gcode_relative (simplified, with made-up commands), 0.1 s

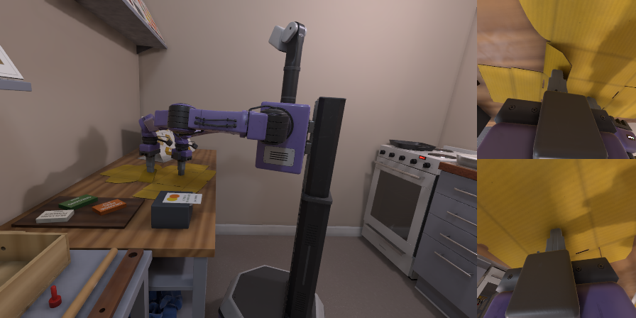R 544 -29 15, 1 0 -100, 99 -16 1, 0. L 624 109 56, 0 0 -100, 11 -99 0, 0. Base. Camera -33 971 377, 26 -94 -23, -96 -28 7

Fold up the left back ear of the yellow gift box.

T1 G91 G1 X0.0 Y0.0 Z0.0 A0.0 B0.0 C0.0 S0.1
T2 G91 G1 X0.5 Y-3.7 Z-8.9 A0.0 B0.0 C0.0 S0.4
